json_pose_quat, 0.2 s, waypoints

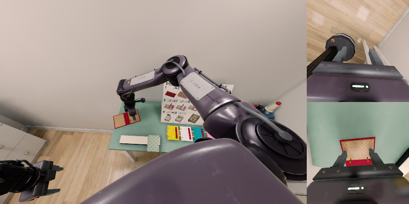R 543 -94 825, 0 0 -100, -99 16 0, 70. L 331 331 918, 0 0 -100, 99 -15 0, 70. Base. Head -29 52. Camera 123 -34 1485, 54 -30 -79, -48 -88 0
{"right": {"position": [0.543, -0.094, 0.825], "rotation": [0.002, 0.650, -0.760, 0.000], "gripper": 0.070}, "left": {"position": [0.331, 0.331, 0.918], "rotation": [0.000, 0.760, 0.650, -0.001], "gripper": 0.070}, "base": [0.000, 0.000, 0.000], "head": [-0.498, 0.901]}

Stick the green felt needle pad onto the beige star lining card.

{"right": {"position": [0.531, -0.103, 0.858], "rotation": [0.002, 0.653, -0.758, 0.003]}, "left": {"position": [0.330, 0.331, 0.919], "rotation": [-0.001, 0.757, 0.653, -0.001], "gripper": 0.069}, "head": [-0.496, 0.901]}
